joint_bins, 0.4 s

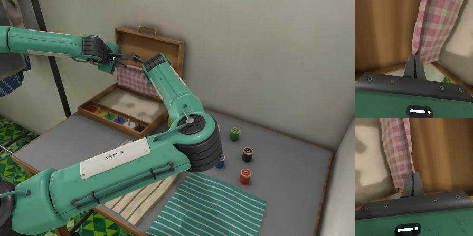R joints 115 55 -112 97 -101 36 -40, 759 -286 159, 76 31 -57, 63 -12 77, 2. L joints 114 -2 -113 67 -109 59 -17, 794 -104 157, 77 -3 -63, -63 12 -77, 2. Torso joints 458. Base. Camera -108 -674 676, 75 27 -61, 34 -94 0

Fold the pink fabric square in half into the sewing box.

128 128 128 128 128 128 128 7 128 128 128 128 128 128 128 6 128 128 128 128
